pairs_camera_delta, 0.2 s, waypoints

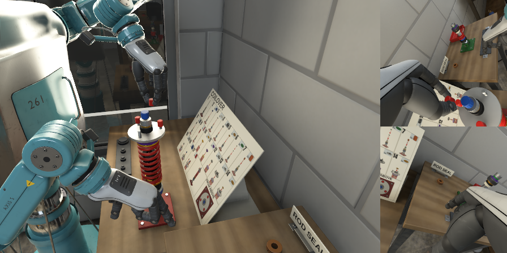R -94 183 491, 2 78 62, 99 8 -14, 72, tips 15 -12 123, 16 105 124, 6 44 74. L -91 -66 596, 0 86 51, -85 -27 46, 2, tips 17 -34 125, 18 -57 126, 6 -45 63. Base. Camera 1329, 0 -86 -51

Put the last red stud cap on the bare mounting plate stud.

R: position x=+0 y=+0 z=+0 rotation rx=+0.1 ry=+0.0 rz=+0.0 grip=-1 thumb thumb_x=+0 thumb_y=+0 thumb_z=+0 index index_x=+0 index_y=+0 index_z=+0 middle middle_x=+0 middle_y=+0 middle_z=+0 | L: position x=-23 y=+24 z=-29 rotation rx=-0.3 ry=+0.0 rz=+0.0 grip=-2 thumb thumb_x=+2 thumb_y=-14 thumb_z=-4 index index_x=+1 index_y=+14 index_z=-5 middle middle_x=+0 middle_y=+0 middle_z=+1 | base forward=+0 left=+0 turn_left=+0.0
